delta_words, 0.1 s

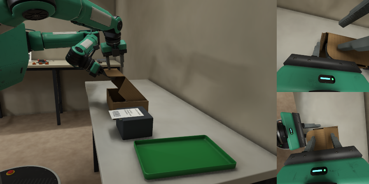R -109 129 921, 3 90 44, 94 -17 29, 55. L -130 195 956, 81 52 27, 32 -1 -95, 20. Base. Camera 1156, 1 27 96, 100 -3 0

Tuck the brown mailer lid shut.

R right 1 down 3 tipaway 0 close 1 L left 15 up 12 near 2 cw 4 B500500500
